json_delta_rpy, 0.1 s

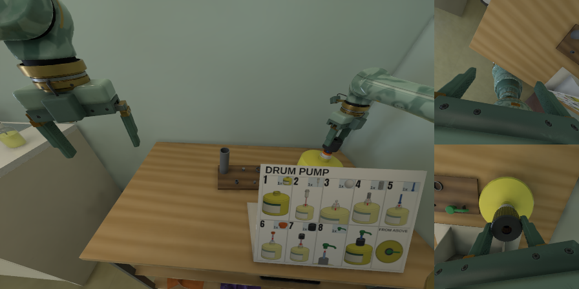R 461 -587 215, -1 -1 -100, 0 -100 1, 51. L 458 129 362, 0 0 -100, 0 -100 0, 110. Base. Camera 165 -26 546, 76 -23 -61, -29 -96 0

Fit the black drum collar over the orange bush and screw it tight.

{"right": {"position": {"x": -0.6, "y": 0.4, "z": -7.4}, "rotation": {"roll": 0.0, "pitch": 0.2, "yaw": 0.0}, "grip": 0.37}}
